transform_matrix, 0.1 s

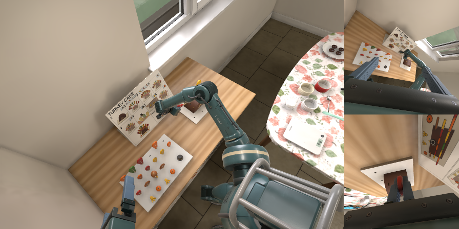R 351 -602 94, -39 -44 -81, 75 -66 0, 8. L 449 -24 651, 22 -74 -63, -51 -64 57, 110. Base. Camera 284 -4 1114, 9 -47 -88, -100 -4 -8
right matrix: 0.532 0.750 -0.392 0.351 0.606 -0.661 -0.442 -0.602 -0.591 -0.003 -0.807 0.094; gripper: 0.008
left matrix: 0.832 -0.507 0.224 0.449 -0.194 -0.645 -0.740 -0.024 0.519 0.572 -0.635 0.651; gripper: 0.110
base: 0.000 0.000 0.000

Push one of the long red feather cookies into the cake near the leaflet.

right matrix: 0.533 0.750 -0.392 0.348 0.606 -0.661 -0.443 -0.605 -0.591 -0.001 -0.807 0.092; gripper: 0.006
